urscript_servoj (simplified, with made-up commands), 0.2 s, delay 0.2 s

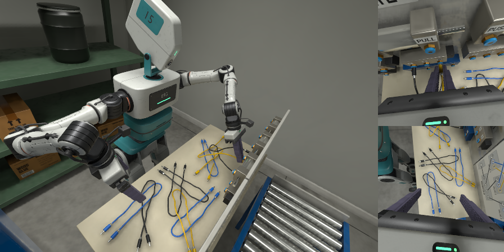R joints 80 87 -51 101 116 -104 -50, 371 -400 251, 12 38 -92, 95 -30 0, 128. L joints 114 17 -112 86 87 -65 69, 605 59 169, 49 -1 -87, -4 -100 0, 13. Torso joints 370. Base. Camera 672 -615 764, -40 70 -59, 81 58 14
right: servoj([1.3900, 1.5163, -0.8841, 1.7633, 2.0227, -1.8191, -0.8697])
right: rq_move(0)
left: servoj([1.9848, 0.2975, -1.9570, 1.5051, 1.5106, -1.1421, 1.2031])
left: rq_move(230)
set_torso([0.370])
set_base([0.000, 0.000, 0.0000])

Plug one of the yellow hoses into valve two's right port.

right: servoj([1.3883, 1.5088, -0.8861, 1.7544, 2.0180, -1.8202, -0.8723])
left: servoj([1.9688, 0.2873, -1.9536, 1.4570, 1.5004, -1.1251, 1.1730])
left: rq_move(255)
